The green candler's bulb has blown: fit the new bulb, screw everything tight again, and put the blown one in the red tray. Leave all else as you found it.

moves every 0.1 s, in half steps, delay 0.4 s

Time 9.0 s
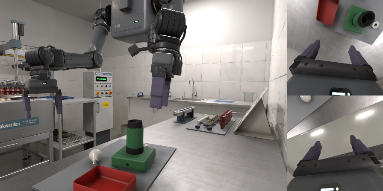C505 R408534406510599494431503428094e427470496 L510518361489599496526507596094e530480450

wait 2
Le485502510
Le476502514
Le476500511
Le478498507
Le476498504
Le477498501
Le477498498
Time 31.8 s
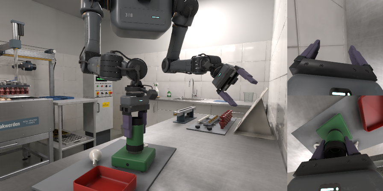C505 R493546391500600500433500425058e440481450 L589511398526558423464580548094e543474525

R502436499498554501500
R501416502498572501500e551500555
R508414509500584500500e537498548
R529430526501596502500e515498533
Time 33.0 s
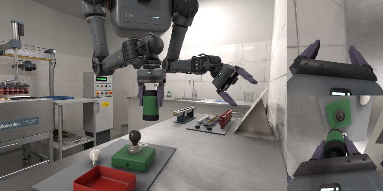C505 R509524404500600500412500548058e448482468 L589511398526558423464580548094e543474525

R501590497500580500500
R502572499499562498500
R500552500499540498500
R497536499500520500500
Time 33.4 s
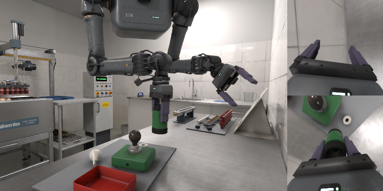C505 R516540410500600500469500595058e443482463 L588511398526558423464580548094e543474525

R499522498
R502508499
hold
hold
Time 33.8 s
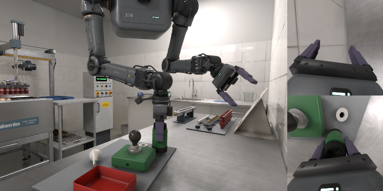C505 R516556410500600500517500599058e445482463 L589511398526558423464580548094e543474525

R502504499499498498517
hold
hold
hold
hold
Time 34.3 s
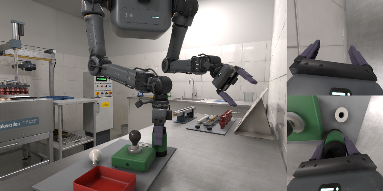C505 R516559410500600500520500598058e446482462 L588511398526558423464580548094e543474525

R498498501
hold
hold
hold
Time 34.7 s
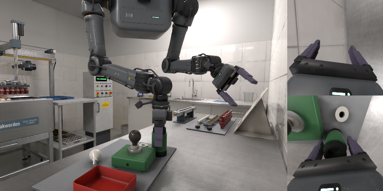C505 R516560410500600500519500598075e446482462 L589511398526558423464580548094e543474525

R500474500501520502500
R500444500501542502500
R502416499500560500500
R494404494500576500500
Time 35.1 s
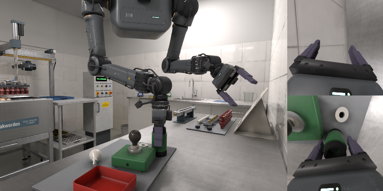C505 R516559410500600500519500598075e445482463 L589511398526558423464580548094e543474525

R468424473500586500500
R438452450500590500500
R422478437501588502500
R421494435501580502500
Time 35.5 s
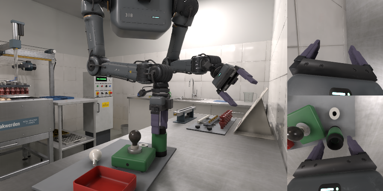C505 R516545410500600500552500585075e444482463 L589511398526558423464580548094e543474525

R434500445498562501500
R450500461498544501500
R473500477500524500500
R489500491500510500500
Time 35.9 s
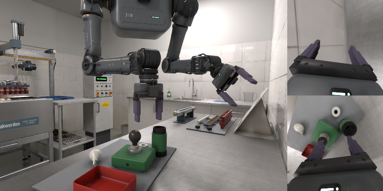C505 R502536399500600500594499534075e439482461 L588511398526558423464580548094e543474525

hold
hold
hold
hold
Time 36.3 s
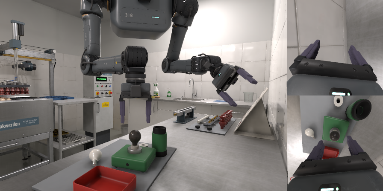C505 R493536391501600500600499505075e438482459 L589511398526558423464580548094e543474525

R500502500
hold
R500500500
hold
R500500500500504500497
R500508500500520500500
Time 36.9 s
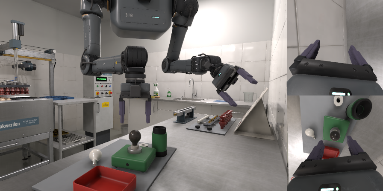C505 R493536391500600500600500505075e437482459 L589511398526558423464580548094e543474525

R500518500500538500500
R500528500500558500500
R500536500500574500500
R500538500500582500494
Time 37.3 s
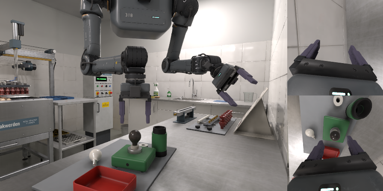C505 R493536391500600500600500502075e437482459 L589511398526558423464580548094e543474525

R500538500500584500500e550496503
R500536500500580500494e557494505
R503530501501568502500e553492510
R498524501501550502497e540492509
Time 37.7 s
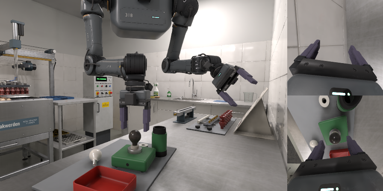C505 R493543391501600500589500455066e441482460 L589511398526558423464580548094e543474525

R500516500498534501494e523496509
R500508500498518501494e506500506
R500502500500504500494
R499500498500500500494
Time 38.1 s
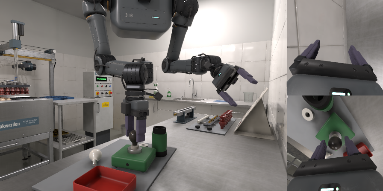C505 R493550391500600501551500414057e453481462 L589511398526558423464580548094e543474525

R500500500500500500494
R500500500500500500494
R500500500500500500494
hold
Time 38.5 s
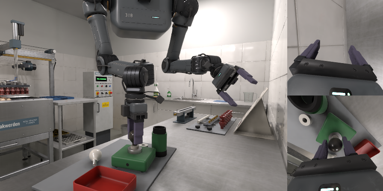C505 R493552391500600500540500409045e456480463 L589511398526558423464580548094e543474525

R500500500500498500494
hold
R500500500500500500500
hold
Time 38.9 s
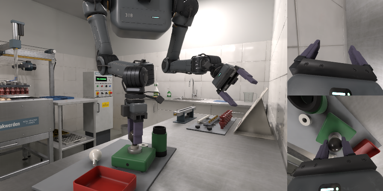C505 R493552391500600500540500408042e456480463 L589511398526558423464580548094e543474525

hold
R500498500500462500500
R500498500500420500500
R500498500500400500500
R500498500500390500500
R500498500500386500500
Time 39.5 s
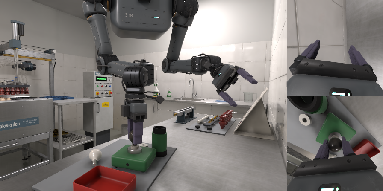C505 R493552391500600500544500410041e456480463 L589511398526558423464580548094e543474525

R500498500500386500500
R500498500500386500500
R500498500500386500500
R500498500498386501500
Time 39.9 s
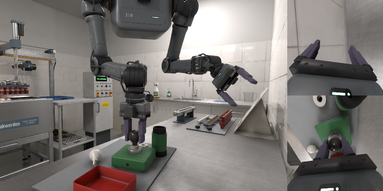C505 R493552391500600500594500467041e448482464 L588511398526558423464580548094e543474525

R500498500498386501500
R500498500500386500500
R500498500500386500500
R500500500498388501500
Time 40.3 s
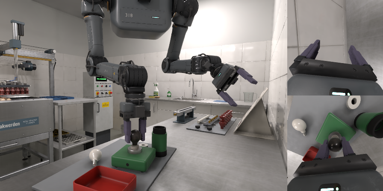C505 R493552391501600500586499551041e443482464 L589511398526558423464580548094e543474525

R500500500498388501500
R500500500498388501500
R500500500500388500500
R500500500499388498500
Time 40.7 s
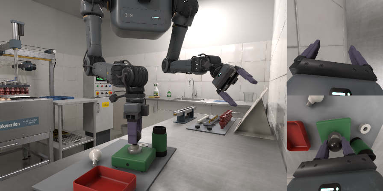C505 R493552391501600500515499599041e440482463 L589511398526558423464580548094e543474525

R500500500499388498500
R500500500500386500500
R500498500500386500500
R502498499500388500500e490492461
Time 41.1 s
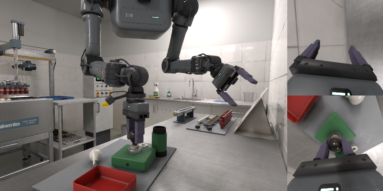C505 R493552391500600500435499576041e438482458 L589511398526558423464580548094e543474525

R502498499500388500500
R502498499500388500500
R502498499500388500500
R502498499500388500500e477478443
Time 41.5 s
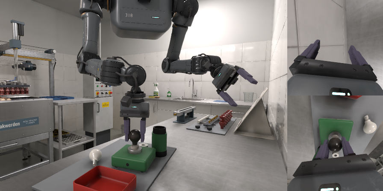C505 R493552391500600500400500498041e436481451 L589511398526558423464580548094e543474525

R502498499500392500500
R502498499500412500500
R500500500500438500513
R500500500500466500500e496494491
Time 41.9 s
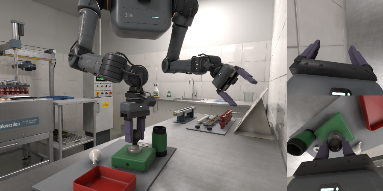C505 R493552391500600500437500422041e432477439 L588511398526558423464580548094e543474525

hold
hold
hold
hold
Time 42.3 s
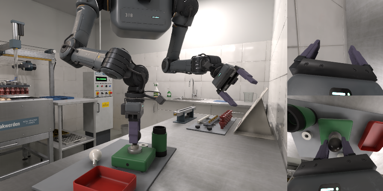C505 R493551391500600500492500400041e428473429 L589511398526558423464580548094e543474525

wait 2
R502500499500536500500
R502500499500574500500
R501500502500594500500e518522545
R500498500500602500500
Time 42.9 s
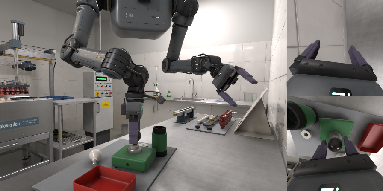C505 R493551391500600500494500400054e428473429 L589511398526558423464580548094e543474525

R498500501500604500500e521524556
R500500500500606500500
R501502502500606500500
R502500499498604501500
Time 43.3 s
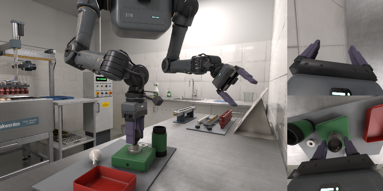C505 R493551391500600500449500414054e431476435 L589511398526558423464580548094e543474525

R500500500498604501500
R500500500498606501500
R500500500500606500500
R500498500500604500500
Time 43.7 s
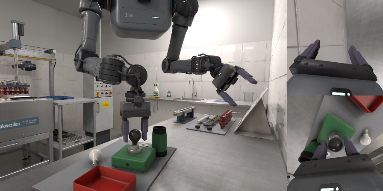C505 R493551391500600501402501478054e436480447 L589511398526558423464580548094e543474525

R500498500498604501500
R500500500498604501500
R500500500500604500500
R500500500500604500500
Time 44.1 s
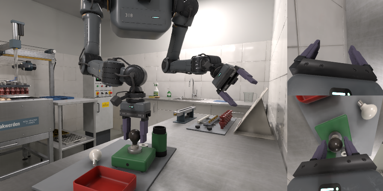C505 R493551391500600501417500556054e438482455 L589511398526558423464580548094e543474525

R500500500498604501500
R500500500498606501494
R499500498500606500500
R500500500500600500500
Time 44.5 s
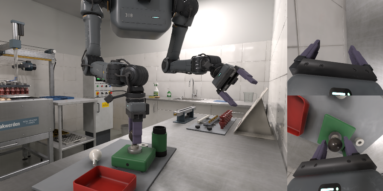C505 R493551391500600500484500599054e439482461 L589511398526558423464580548094e543474525

R500500500500582500500
R500502500500560500494
R500500500500532500500
R500500500500508500494
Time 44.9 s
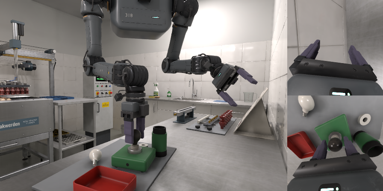C505 R493551391500600500561500579054e440483463 L589511398526558423464580548094e543474525

hold
hold
R500500500500464500500
R500500500500426500494
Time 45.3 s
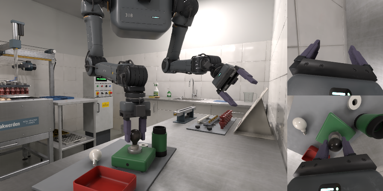C505 R493551391500600500590500543043e441482464 L589511398526558423464580548094e543474525

R500500500500406500500
R500500500500398500500
R500500500498396501500
R500500500498394501500
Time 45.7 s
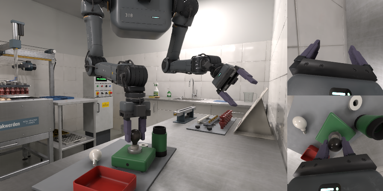C505 R493551391500600500585500553042e441482464 L589511398526558423464580548094e543474525

R500500500500394500500
R500500500500396500500
R500500500500396500500e496498486
R500500500500394500500
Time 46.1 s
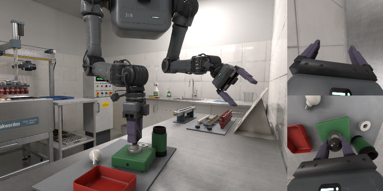C505 R493551391500600500525500597041e439482462 L588511398526558423464580548094e543474525

R500500500500394500500
R500500500500396500500
R500500500499396498500
R500500500499394498500
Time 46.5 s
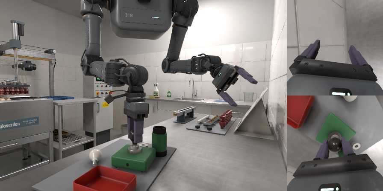C505 R493551391500600500447500585041e438482459 L589511398526558423464580548094e543474525

R502500499500394500500
R502500499500396500500e488488453
R502500499500396500500
R502500499500394500500
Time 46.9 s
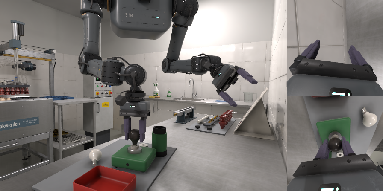C505 R493551391500600500402500519041e437481452 L589511398526558423464580548094e543474525

R502500499500396500500e478478445
R500500500500400500500
R500500500500418500500
R500500500500440500513e492488477
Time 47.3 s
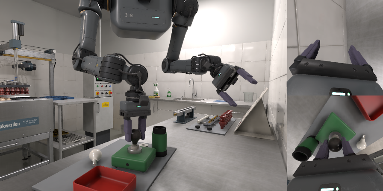C505 R493551391500600500419500441041e434478442 L588511398526558423464580548094e543474525

R500500500500468500500
hold
hold
hold
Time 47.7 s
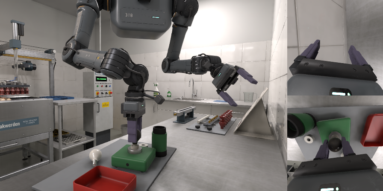C505 R493551391500600500480500402041e429474430 L589511398526558423464580548094e543474525

hold
R502500499500538500500
R502500499500578500500
R501500502500598500500e520522547
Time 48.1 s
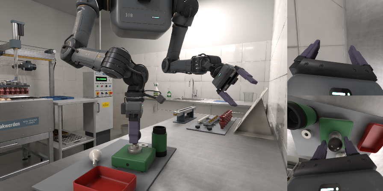C505 R493551391500600500494500400054e428473429 L589511398526558423464580548094e543474525

R500500500500606500500
R500500500500610500500e523524559
R500500500498612501500
R499500503500610500500
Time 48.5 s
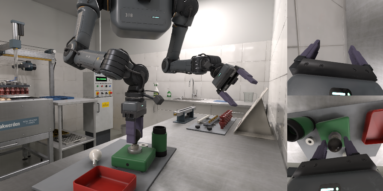C505 R493551391500600500456500410054e430475432 L589511398526558423464580548094e543474525

R500500500500610500500
R501500497498610501500
R500500500498610501500
R500500500500610500500
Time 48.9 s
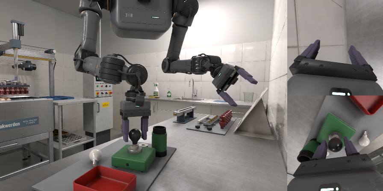C505 R493551391500600500404500473054e435479445 L589511398526558423464580548094e543474525

R500500500500610500500
R500500500498610501500
R500500500498608501500
R500500500500608500500
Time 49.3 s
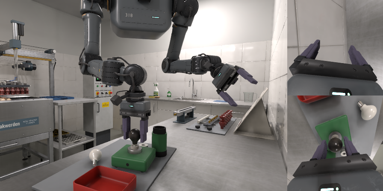C505 R493551391500600500417500556054e438482455 L589511398526558423464580548094e543474525

R502498499500610500500
R500500500500610500500
R500500500498610501494
R500500500498610501500
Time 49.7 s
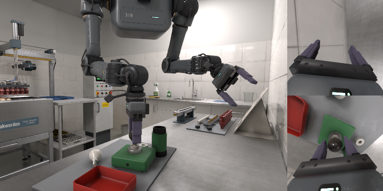C505 R493551391500600500487500599054e438482460 L589511398526558423464580548094e543474525

R500500500500606500500
R500500500500586500500
R500500500500562500494
R499500498500534500500
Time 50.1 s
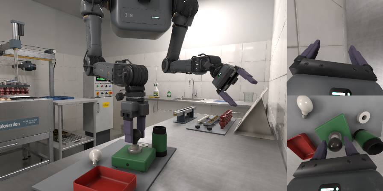C505 R493551391500600500566500575054e440482463 L589511398526558423464580548094e543474525

R500500500500510500494
hold
hold
R500500500501460502500
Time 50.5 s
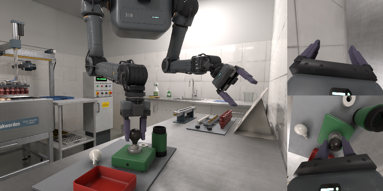C505 R493551391500600500597500525043e442482464 L589511398526558423464580548094e543474525

R500500500500422500494
R500500500500402500500
R500500500500392500500
R500500500500390500500
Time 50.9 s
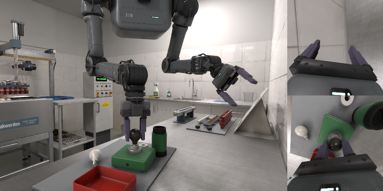C505 R493551391500600500596500528042e442482464 L589511398526558423464580548094e543474525

R500500500498390501500
R500500500500390500500
R500500500500390500500
R500500500498390501500
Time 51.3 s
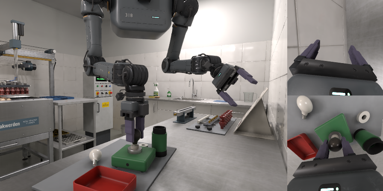C505 R493551391500600500549500587041e440482463 L589511398526558423464580548094e543474525

R500500500500390500500e496498483
R500500500500388500500
R500500500499388498500
R500500500500390500500
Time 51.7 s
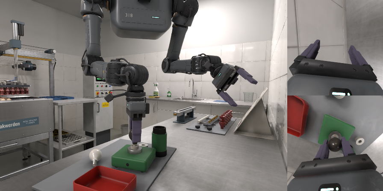C505 R493551391500600500467500594041e439482460 L589511398526558423464580548094e543474525

R502500499500390500500
R502500499500390500500
R502500499502390499500e488488453
R502500499502390499500
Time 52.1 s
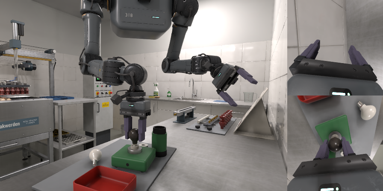C505 R493551391500600500407500537041e438482455 L589511398526558423464580548094e543474525

R502500499500390500500
R502500499500390500500e474480443
R502500499500394500500
R502500499500414500500
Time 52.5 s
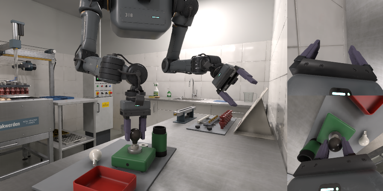C505 R493550391500600500411500454041e435479446 L589511398526558423464580548094e543473525

R500500500500438500513
R500500500499468498500e494496492
hold
R502500499500500500500
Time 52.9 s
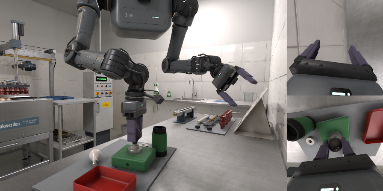C505 R493550391500600500473500404041e430475433 L588511398526558423464580548094e543474525

hold
R500500500
hold
hold
